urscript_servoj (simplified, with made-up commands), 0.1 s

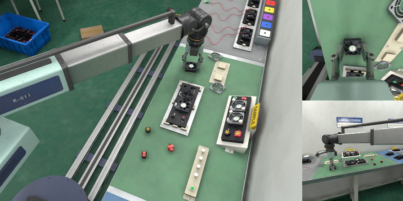R joints 35 87 184 184 0 -87 133, 726 -478 23, 1 0 -100, 20 -98 0, 49. Torso joints 601. Base. Camera -75 -612 796, 56 23 -79, 37 -93 0
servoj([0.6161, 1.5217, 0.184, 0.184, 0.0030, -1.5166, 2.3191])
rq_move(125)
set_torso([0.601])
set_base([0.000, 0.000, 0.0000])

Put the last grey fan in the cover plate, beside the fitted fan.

servoj([0.6173, 1.5326, 0.184, 0.184, 0.0034, -1.5279, 2.3180])
rq_move(149)
set_base([0.000, 0.000, 0.0001])
